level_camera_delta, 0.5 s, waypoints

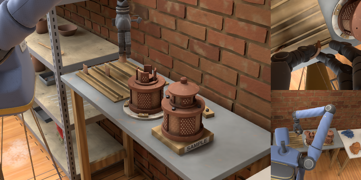R -71 621 1631, -1 100 -6, 11 -6 -99, 13, tips 0 -11 176, 15 38 178, -15 10 176. Base. Camera 826, -1 45 89, 100 3 0

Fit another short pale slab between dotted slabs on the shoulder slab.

R555436406498429495496t500502499i500500500m500497499 B500500500
